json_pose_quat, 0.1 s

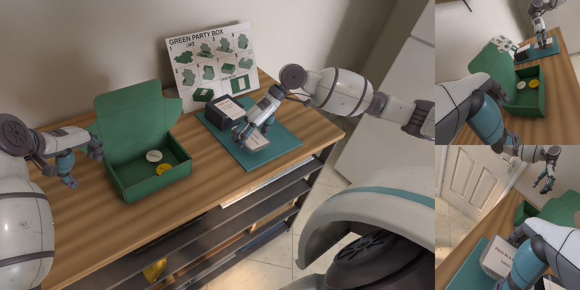R 577 -165 938, 8 4 -100, 2 100 4, 85, tips 22 6 154, 30 112 155, 6 111 155. L 627 384 1047, 5 -8 -100, -57 81 -9, 71, tips 21 -12 153, 30 -104 154, 5 -104 154. Base. Camera 64 425 1650, 54 -46 -71, -57 -82 9
{"right": {"position": [0.577, -0.165, 0.938], "rotation": [0.038, 0.010, 0.999, 0.020], "gripper": 0.085, "thumb": [0.022, 0.006, 0.154], "index": [0.030, 0.112, 0.155], "middle": [0.006, 0.111, 0.155]}, "left": {"position": [0.627, 0.384, 1.047], "rotation": [0.012, -0.302, 0.952, -0.043], "gripper": 0.071, "thumb": [0.021, -0.012, 0.153], "index": [0.030, -0.104, 0.154], "middle": [0.005, -0.104, 0.154]}, "base": [0.000, 0.000, 0.000]}

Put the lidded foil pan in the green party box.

{"right": {"position": [0.576, -0.163, 0.947], "gripper": 0.071, "thumb": [0.022, 0.013, 0.154], "index": [0.030, 0.108, 0.156], "middle": [0.006, 0.108, 0.154]}, "left": {"position": [0.626, 0.384, 1.047], "gripper": 0.072}}
